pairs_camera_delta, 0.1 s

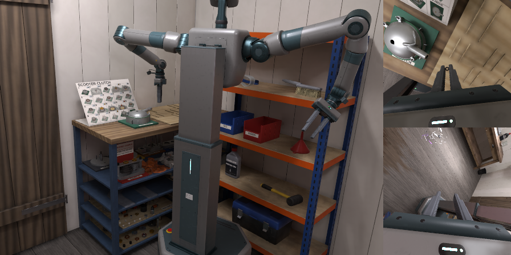R 553 23 1531, -64 75 -15, -76 -65 -2, 42. L -230 -192 2328, -4 96 28, 17 -27 95, 13. Base. Camera 1470, 4 -96 -28

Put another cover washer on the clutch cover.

R: position x=+0 y=+0 z=+0 grip=+1 | L: position x=-56 y=+4 z=-46 rotation rx=+0.3 ry=-8.3 rz=-1.9 grip=-13 | base forward=+0 left=+0 turn_left=+0.0
